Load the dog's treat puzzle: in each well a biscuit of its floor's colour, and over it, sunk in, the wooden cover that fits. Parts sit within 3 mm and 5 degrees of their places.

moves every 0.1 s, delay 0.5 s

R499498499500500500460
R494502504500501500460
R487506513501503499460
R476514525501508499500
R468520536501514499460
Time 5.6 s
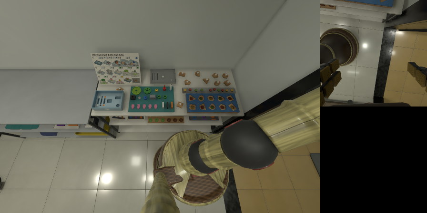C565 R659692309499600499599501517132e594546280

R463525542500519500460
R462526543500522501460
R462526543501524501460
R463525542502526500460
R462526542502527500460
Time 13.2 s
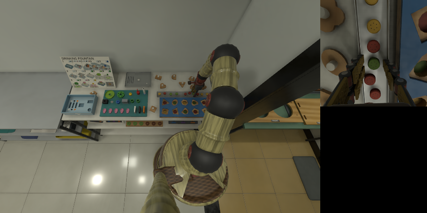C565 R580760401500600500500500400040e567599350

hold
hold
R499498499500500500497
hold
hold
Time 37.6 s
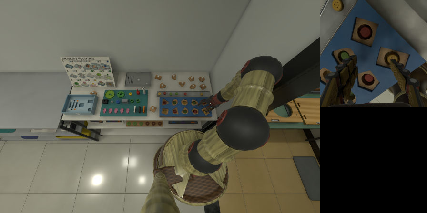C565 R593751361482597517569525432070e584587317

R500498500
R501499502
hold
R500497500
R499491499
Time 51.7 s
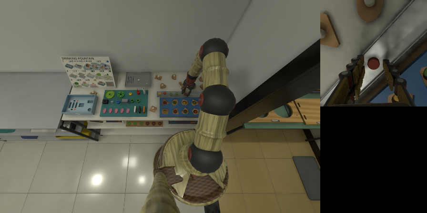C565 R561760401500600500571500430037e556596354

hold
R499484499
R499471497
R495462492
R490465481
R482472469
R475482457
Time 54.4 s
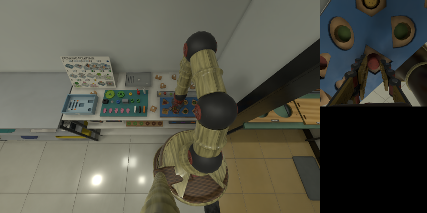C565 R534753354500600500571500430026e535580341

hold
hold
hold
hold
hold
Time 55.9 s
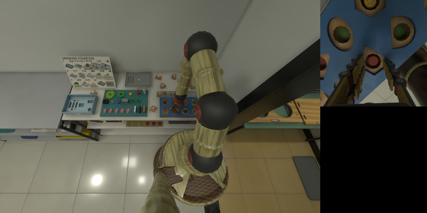C565 R534753354500600500571500430040e536580341

R472499563500511501500
R472499561501511501500
R474499558501510500500
R479500547501508500500
R484500535501505501500
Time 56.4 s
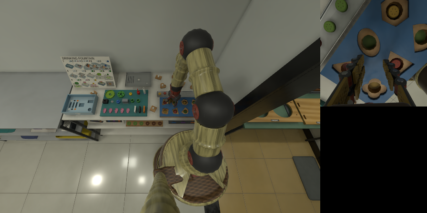C565 R525749375501600499563499423040e530580343

R492500518
hold
hold
R502498498
hold
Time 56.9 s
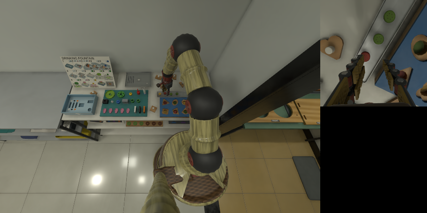C565 R513750401501600499551499414040e524589349

R501506500
R502519500
R502526500
R502522500
R501511500
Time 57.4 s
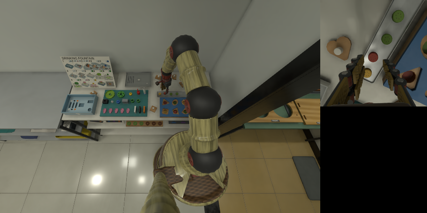C565 R512750403500600500551500414040e524590350

R502503498
R501498499
hold
R501499500500500500485
R501499500
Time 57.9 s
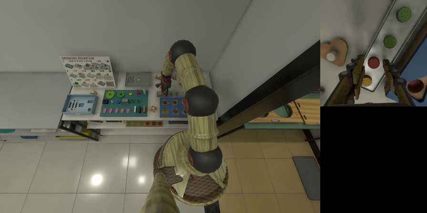C565 R513760403500600499551500414040e524598353

hold
hold
hold
hold
hold
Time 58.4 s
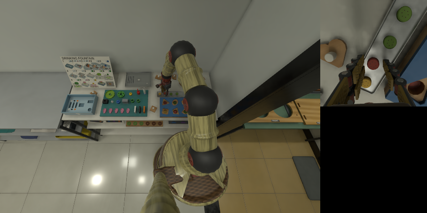C565 R513760403500600500551500414040e524598353

hold
R501498499500500500497
hold
R501498499500500500496
R501498499500500500509
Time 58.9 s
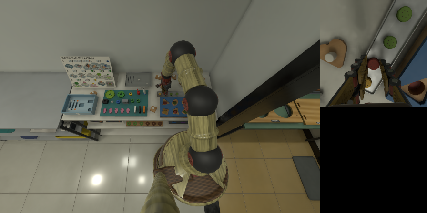C565 R513760403500600500551500414026e524598353

hold
hold
R501499499500500500490
R501499499500500500509
Re499501506
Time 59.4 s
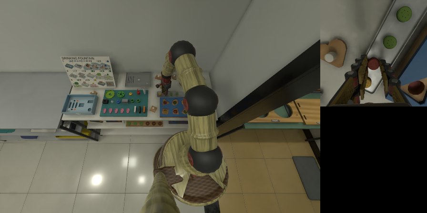C565 R513760403500600500551500414025e524598353

hold
hold
hold
R501485497501499500500
R501472494500496500500
R501463486500490500500
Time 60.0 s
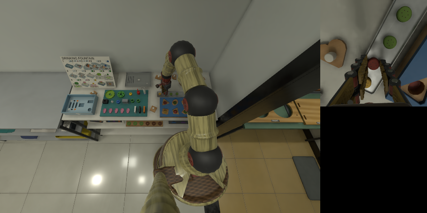C565 R513760403500600500551500414026e523598354

R501467474499484500500
R501476461500479500500
R500488453499476500500
R501504451499476500500
R501515457499479500500
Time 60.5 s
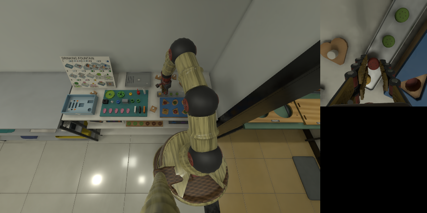C565 R513753401500600500554500416026e524590350

R501519472499486500500
R501516488500492500500
R501509497
hold
hold
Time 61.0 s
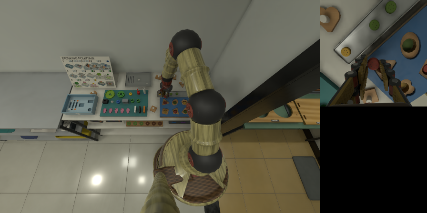C565 R513747382500600500581500442026e522581344

hold
hold
R501499500500500500514
hold
hold
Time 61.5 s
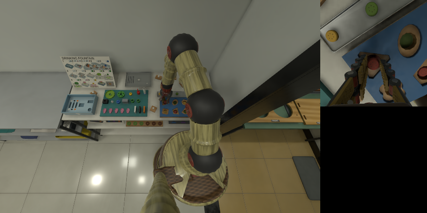C565 R513753376500600500587500450026e521584344

R501498499
hold
hold
hold
hold
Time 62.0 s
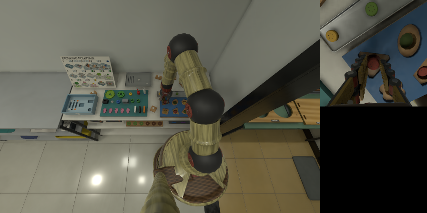C565 R513753377500600500587500450026e521584344

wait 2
R495490511500499500500
R488483524500497500500
R479484544500494500500
R475493552500491500500
R476500550500492500500
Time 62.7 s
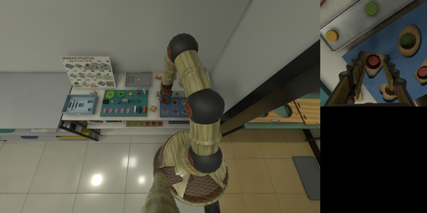C565 R513753377500600500587500450040e521584344

R482503536500494500500
R492502517
R498498505
hold
R501497499501500501500
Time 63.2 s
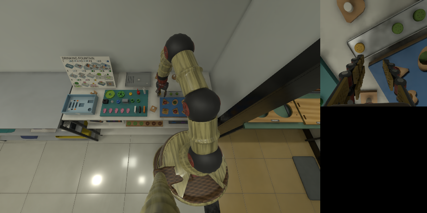C565 R503749397501600499591499460040e517588347

R501499499
hold
hold
R501511500
R502523500
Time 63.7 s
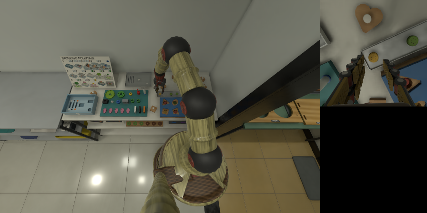C565 R500750401500600500592499462040e516590349

R502526498
R501517500
R501507500
hold
R501498498
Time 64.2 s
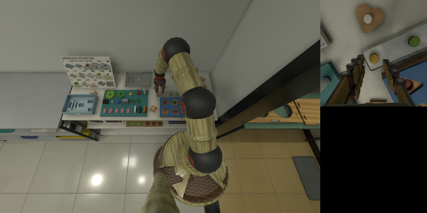C565 R500755402500600499592500462040e516595351

R501498498500500500485
hold
hold
hold
hold
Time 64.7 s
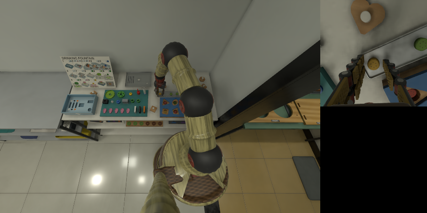C565 R500760401500600500592500462040e516598352

hold
hold
hold
hold
hold
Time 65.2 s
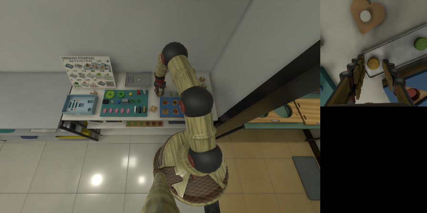C565 R500760401500600500592500462032e516599352

R501486499
R501473498
R502463494
R504465485
R508474471
R512486457500500500500
R515498446
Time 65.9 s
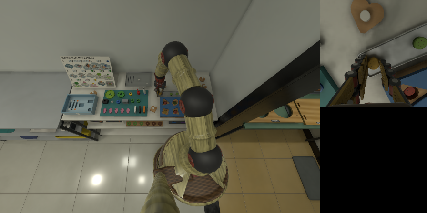C565 R501755401500600500592500462026e516594350

R516503443
R516506442
R516507443
R515509446
R513510453499500500500
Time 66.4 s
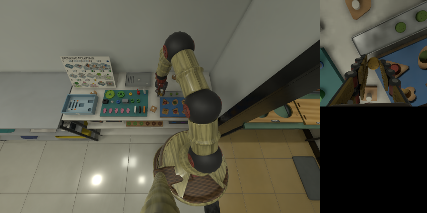C565 R504745385500600501593500462026e518580342

R509511469
R505511484
R502507495
hold
R501499499
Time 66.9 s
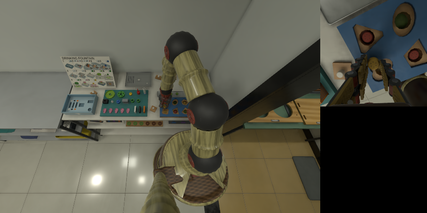C565 R512750359500600501592500462026e519578337

hold
hold
R501498499
R501498499500500500514
hold
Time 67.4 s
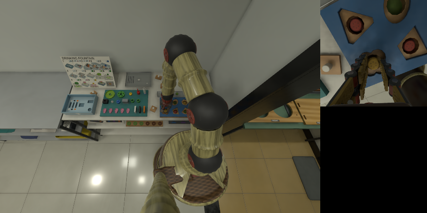C565 R513753354500600500593500462026e518580338

hold
hold
hold
hold
hold
hold
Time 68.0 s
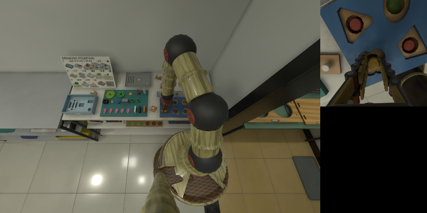C565 R513753354500600500592500462026e518580338

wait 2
R504491509
R508486522
R513487540
R518494551
R520497559
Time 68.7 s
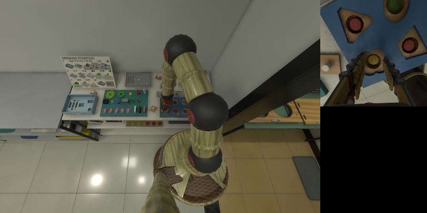C565 R513753354500600500593500462040e518580338

R520498561
R519498559
R519498556
R516498546
R512499532
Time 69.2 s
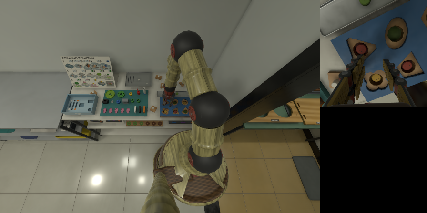C565 R519749375500600499593500462040e526580343

R506500516
hold
hold
hold
hold
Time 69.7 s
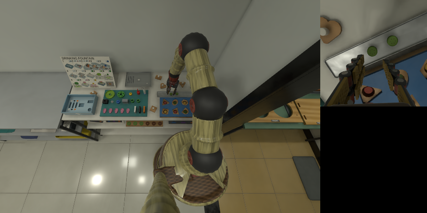C565 R526750398500600499592500462040e532587349

R500512499
R500524499
R500527498
R500517501
R500507499
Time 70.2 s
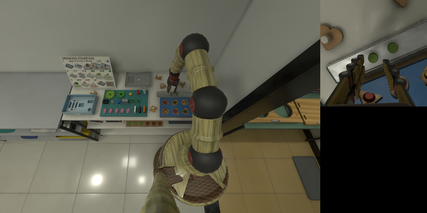C565 R527750401500600500593500462040e533588350

hold
hold
R501498499501500500485
hold
hold
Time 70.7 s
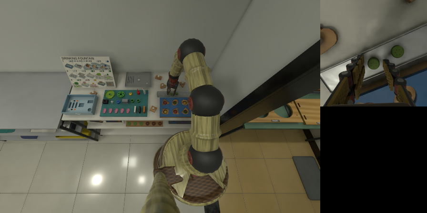C565 R527760401500600499593500462040e533597353

Re500503509
hold
hold
hold
hold
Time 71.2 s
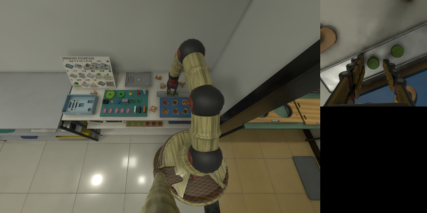C565 R527760401500600500593500462040e533596353

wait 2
R501486500
R501473499
R502465495
R505469484
R511481469
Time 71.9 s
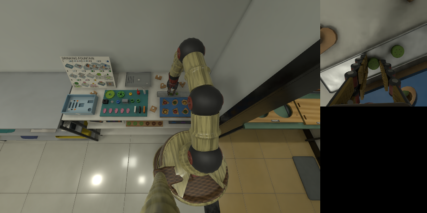C565 R527760401500600500593500462026e532596354

R515495456
R517506449
R516510454
R511512468
R506511484
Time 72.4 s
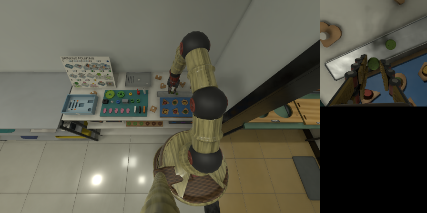C565 R529747395500600501593500462026e534583348

R502507495
R501502498499500500500
hold
hold
hold
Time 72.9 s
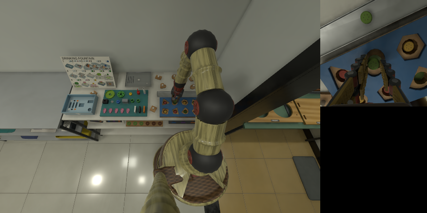C565 R534752378500600501593500462026e537582346

R500498499500500500514
hold
hold
hold
hold
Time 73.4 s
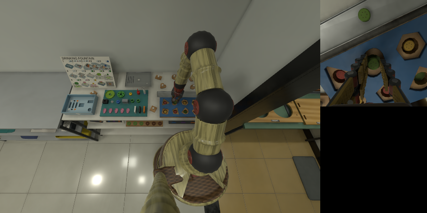C565 R535753377500600500593500462026e537583346

hold
hold
hold
hold
hold
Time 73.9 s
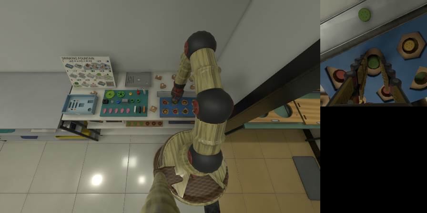C565 R534753377500600500593500462034e537583346

R492490503500500500530
R482481508
R475477511
R476482509500500501500
R485492505502500505500
R497501501504500510500
R505506498505500512500
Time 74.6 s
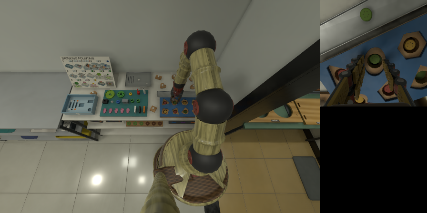C565 R532751378500600500593500462040e536582346

R508507498506500513500
R506509498506500514500
R504511497505500511500
R502512499
R500512499
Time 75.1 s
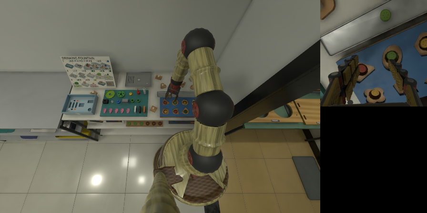C565 R525747381492600503592508462068e534578343

R500510500
R501505499
R501501498
R500499496
R499499496
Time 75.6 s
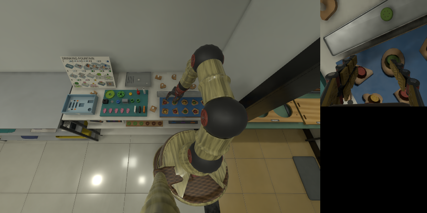C565 R526752381476597510589525463070e543587335

R499499497
R500498498
R500493498
R501487499
R499483499498500496500
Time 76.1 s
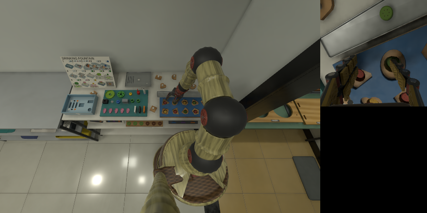C565 R526755380477597510589525463070e543590335

R498483499495500490500
R496485500494500487500
R496489502494500487500
R496491500495500488500e475491518
R498492499497500490500
